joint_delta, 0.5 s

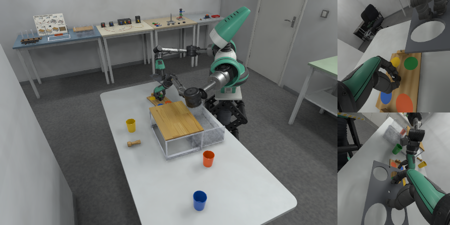R joints 77 29 -61 76 105 -90 -66, 501 -57 121, -1 1 -100, -36 93 1, 52, tips 15 12 125, 23 74 125, 6 83 125, -10 42 56, -22 42 51. L joints 77 55 -85 119 44 -67 65, 487 133 32, 0 -1 -100, -99 12 0, 15, tips 15 -29 124, 23 -59 125, 6 -59 125, -10 -43 56, -22 -42 51. Torso joints 290. Base. Camera 156 1519 930, 15 -79 -59, -98 -17 -2

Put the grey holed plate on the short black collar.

R502499501499500499501485t502530494i499485497m499486497r500500500l501500500 L501500501500501500499504t500503500i500499500m500497501r500500500l501501501 B500500500
